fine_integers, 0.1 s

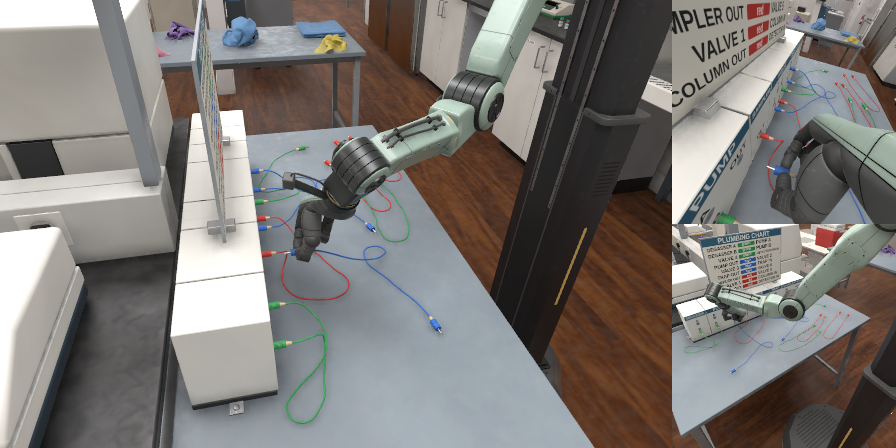R 632 268 114, 36 18 -92, -4 -98 -21, 0, tips 23 42 128, 25 67 130, 8 54 76, -13 51 68. Base. Camera 685 953 680, -15 -80 -58, -98 18 0
63217,26835,11450,-28914,1161,-5264,0,2256,4225,12801,2544,6729,13047,806,5369,7616,-1349,5131,6776,0,0,0

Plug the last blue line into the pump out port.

63936,26796,10818,-28898,1175,-5353,27,2419,5135,12377,2654,5929,12628,807,5348,7640,-1345,5056,6815,3,0,0
